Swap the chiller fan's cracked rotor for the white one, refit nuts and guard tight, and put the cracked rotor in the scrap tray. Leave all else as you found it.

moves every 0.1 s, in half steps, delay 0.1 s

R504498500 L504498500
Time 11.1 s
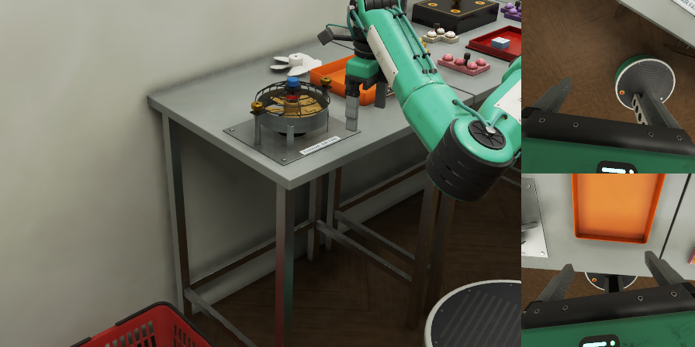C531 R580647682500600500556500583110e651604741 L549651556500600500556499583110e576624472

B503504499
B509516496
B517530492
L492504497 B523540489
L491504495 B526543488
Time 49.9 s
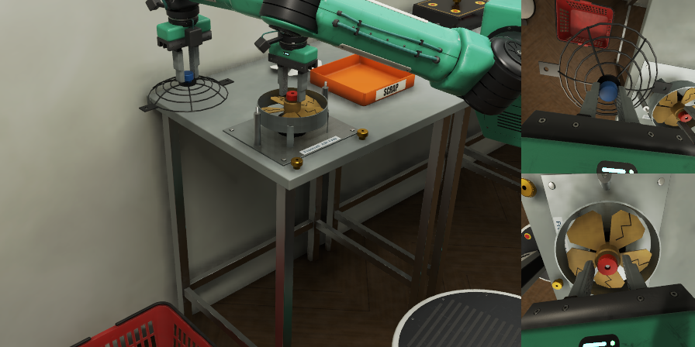C531 R517673630501600500425500566029e592588676 L456653608500600500576500565026e515585536

R502498502
hold
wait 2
R502498502500454502500
R502498502498408502500
R502498502498388500500
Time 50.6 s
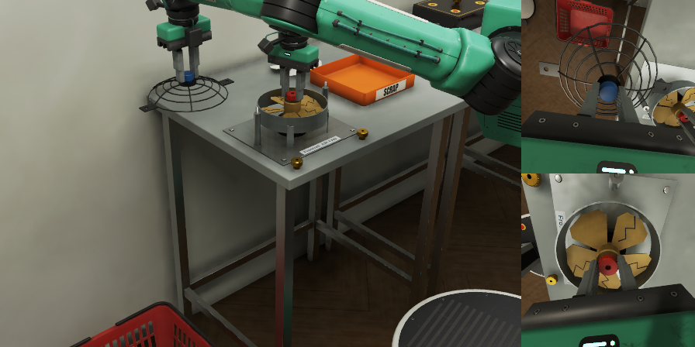C531 R517673630500600500408500539028e592590678 L456653608500600500576500565026e515585536

R502498502500386500500
R502498502500384500500
R502498502500386500500
R502498502500386500500e495524505
R500498502500386500500
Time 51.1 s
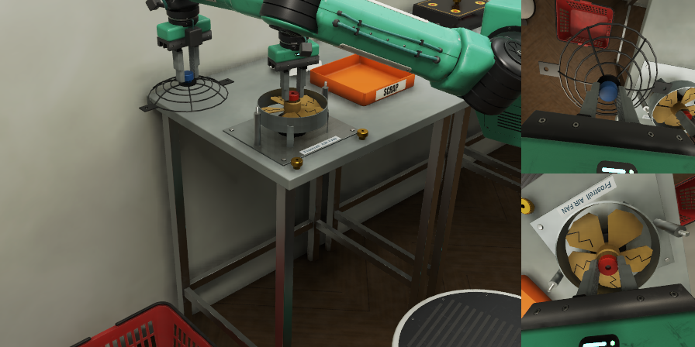C531 R517673630500600500420500440028e592597681 L457653608500600500576500565026e515585536

R500498502500386500500
R500498502498386500500
R500498502498386500500
R500498502500388500500
R500498500500388500500
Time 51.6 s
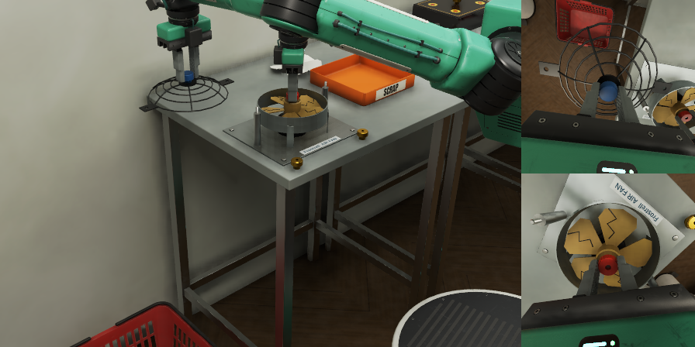C531 R517673630500600500512500401028e591602684 L457653608500600500576500565026e515586536

R500498500498386500500
R500498500498386500500
R500498500498386500500
R500498500498386500500e498514500
R500498500498386500500
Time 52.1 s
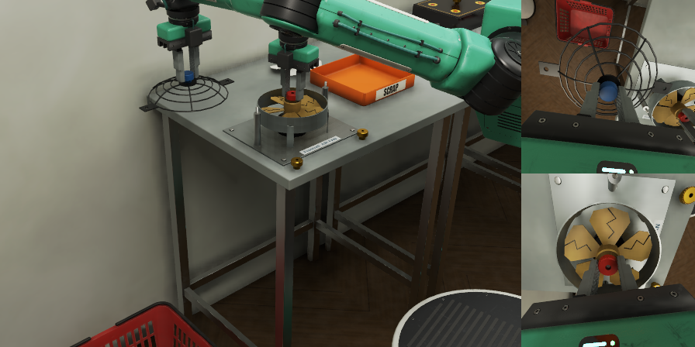C531 R517673631500600501592500460028e591606685 L457653608500600500576500565026e515586536

R502498500498386500500
R502498500498386500500
R502498500498386498500
R502498500498386498500
R502496500498386500500
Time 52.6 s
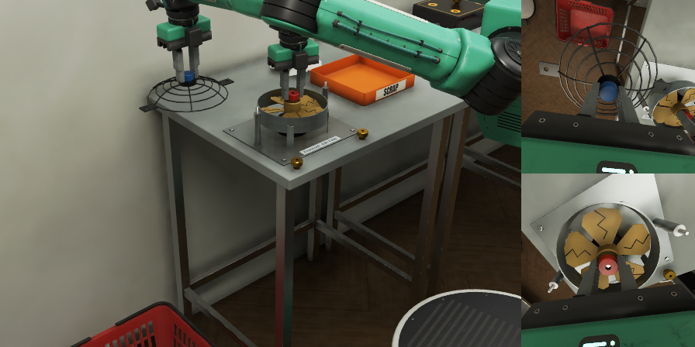C531 R517673631500600500581500559028e591610686 L457653608500600500576500565026e515585536

R502496500500386500500
R502496500500386500500
R502496500500386500500
R502496500500386500500
R502496500500394500500
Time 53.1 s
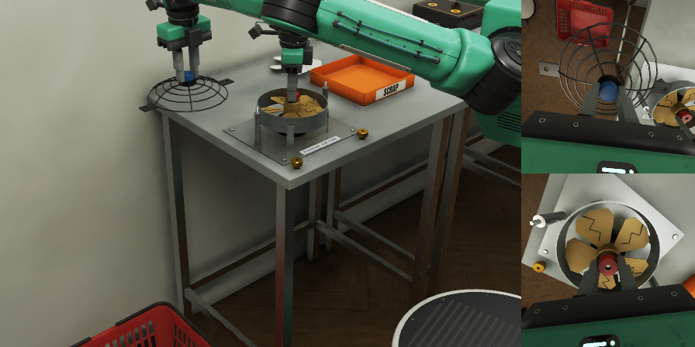C531 R517673630500600500489500599028e591613687 L456653608500600500576500565026e515585536

R502496500500434500500
R502496502500474500510
R502496502500496500509
hold
hold
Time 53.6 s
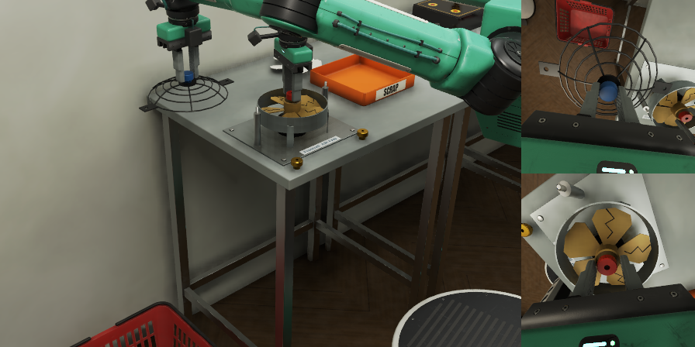C531 R516673631500600500461500592037e591614687 L456653608500600500576500565026e515585536

hold
hold
R504500499500546500500
R504500499500592500500e497490492
R504498499500612500500
R504496499500614500500
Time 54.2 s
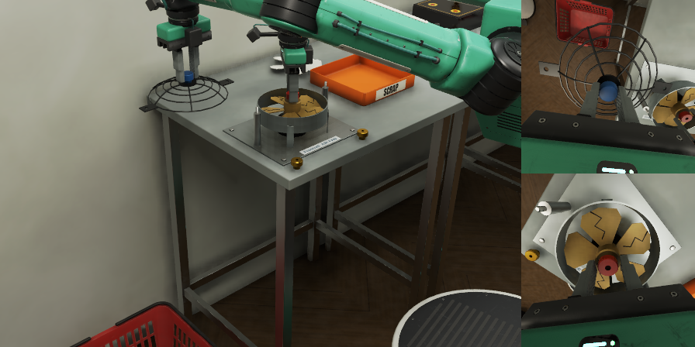C531 R516673630500600500513500599037e591612686 L456653608500600500576500565026e515586536

R504498501500614500500
R502498502502614500500
R502496500500614500500
R504496499500614500500
R504498501500614500500
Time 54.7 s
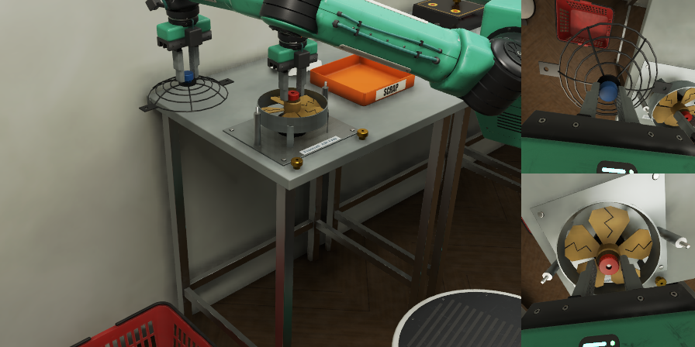C531 R517673630500600500592500539037e591609686 L456653608500600500576500565026e515586536

R504498501500614500500
R504498499500614500500
R502498500502614500500
R502498500502614500500e501482490
R504498499500614502500
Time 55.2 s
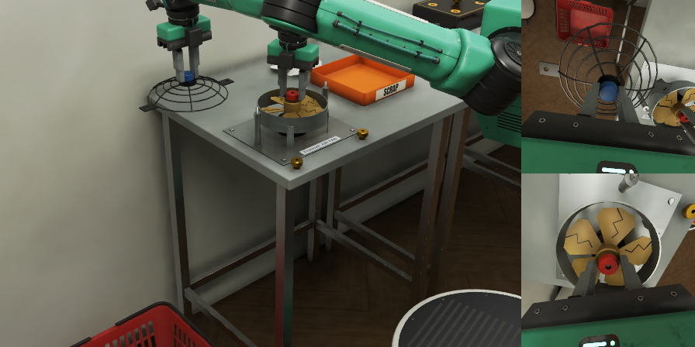C531 R516673630501600500586500448037e591607685 L456653608500600500576500565026e515586536

R504498501500614502500
R504496501500614500500
R502496502500614500500
R502498500500614500500
R504498499500614500500
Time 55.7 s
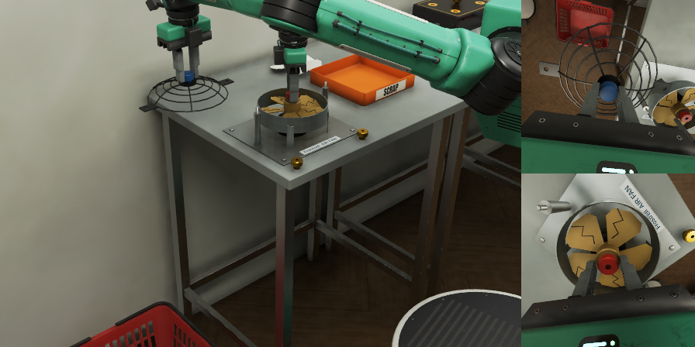C531 R517673630500600500488500401037e591601684 L456653608500600500576500565026e515585536

R504498499500614500500
R504498499500614500500
R504498501502606500500
R502498502502566500500
R502498500500524500500
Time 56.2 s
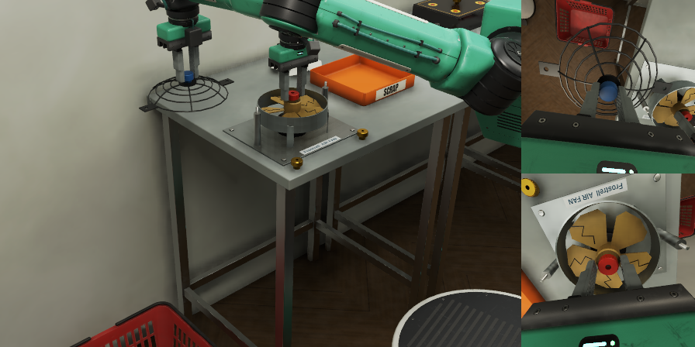C531 R517673630500600500414500449037e592596681 L456653608500600500576500565026e515585536

hold
R504496501500500500463
hold
hold
hold
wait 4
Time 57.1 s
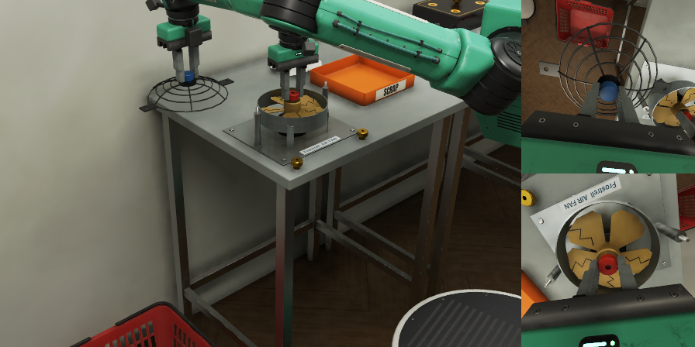C531 R517673630500600500413500450028e592596681 L456653608500600500576500565026e515585536

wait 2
R504496499500454500500
R504496499498408500500
R504496499498388500500e495522505
R504496499500386500500
R504496499498386500500
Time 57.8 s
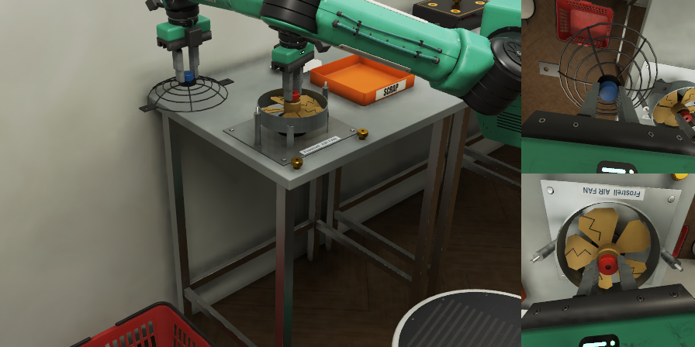C531 R517673630500600500460501408028e591600683 L456653608500600500576500565026e515585536

R504496499498386500500
R504496499498386500500
R504496499498386500500
R504496499498386500500
R504496499498386500500
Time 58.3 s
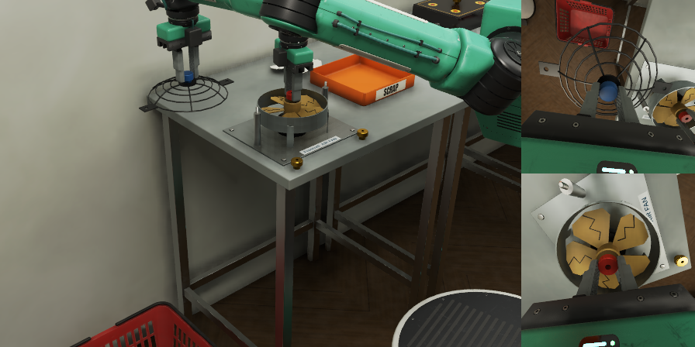C531 R517673630500600500559500419028e591605685 L456653608500600500576500565026e515585536

R504496499498386500500
R504496499500386500500
R504496499500386498500
R504496499498386498500e498514498
R504496499500386500500
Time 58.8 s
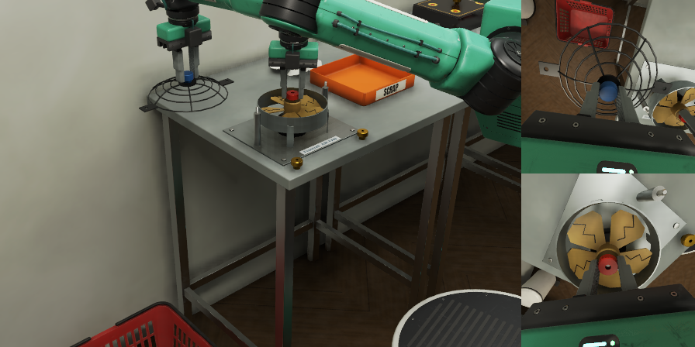C531 R517673630500600500599500510028e591609686 L456653608500600500576500565026e515585536

R504496499500386500500
R504496499500386500500
R504496499500386500500
R504496499500386500500
R504496499500384500500
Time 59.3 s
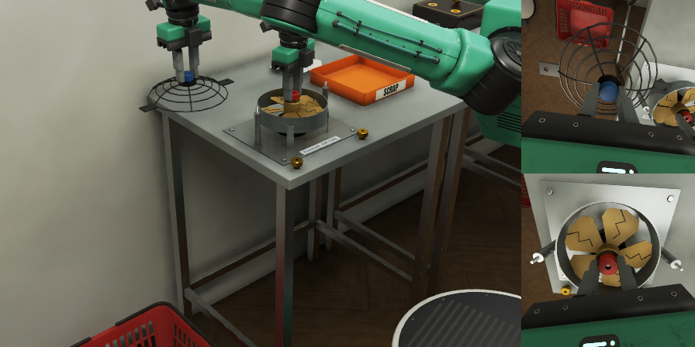C531 R517673630500600500541500591028e591612687 L456653608500600500576500565026e515585536

R504496499500384500500
R504496499500394500500
R504496499500434500500
R504496499500474500510
R504496499500494500509
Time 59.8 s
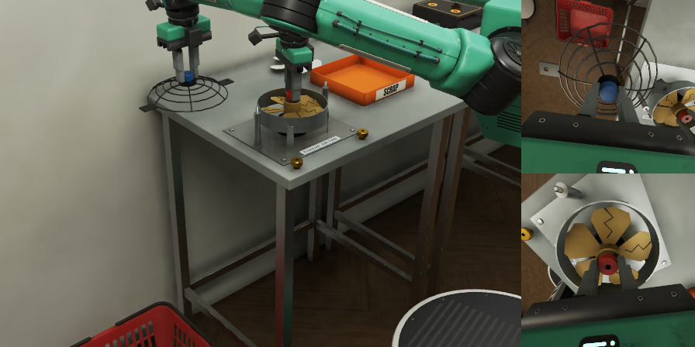C531 R517673630500600500461500592029e591614687 L456653608500600500576500565026e515585536

hold
hold
R502498502
hold
hold
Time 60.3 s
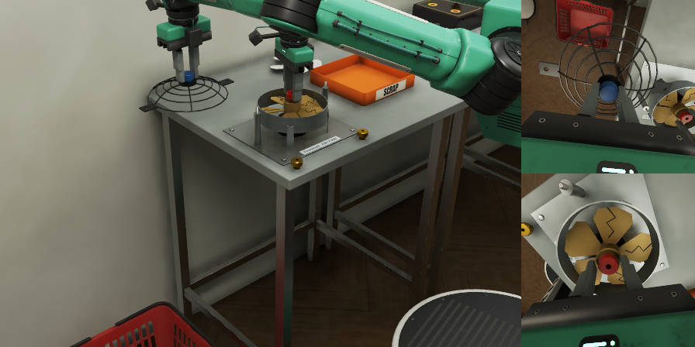C531 R517672630500600500460500592037e591613687 L456653608500600500576500565026e515585536

hold
R504498499500548500500
R504498499500594500500
R502498502500612500500e499488494
R502498502500612500500
